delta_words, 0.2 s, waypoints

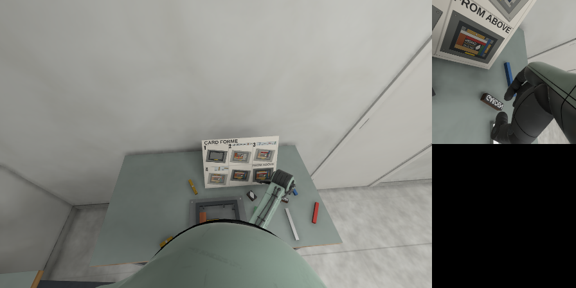R 340 844 358, 13 94 -30, 54 19 82, 15, tips 23 32 129, 23 80 131, 8 53 89, -13 48 80. Base. Head 10 50. Camera 939, 0 77 64, 100 0 0

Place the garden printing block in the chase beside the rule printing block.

R right 8 up 4 away 1 tipaway 4 cw 16 open 1t500500500i500500500m500500500r500500500 B500500500 E498500
